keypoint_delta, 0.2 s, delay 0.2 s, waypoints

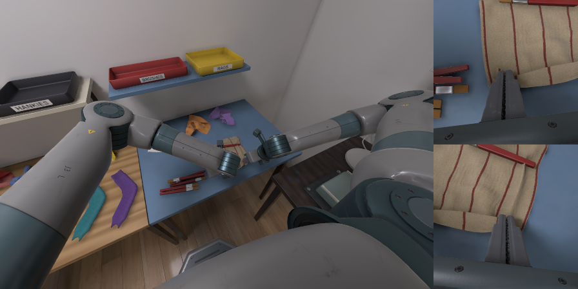R 153 623 430, -25 89 39, 90 7 42, 2. L 12 622 370, -9 89 45, 94 -8 34, 2. Base. Head -23 49. Camera 655, 0 76 65, 100 0 0

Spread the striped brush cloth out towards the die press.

R502502494501494510493494507 L503501494491496508499495511
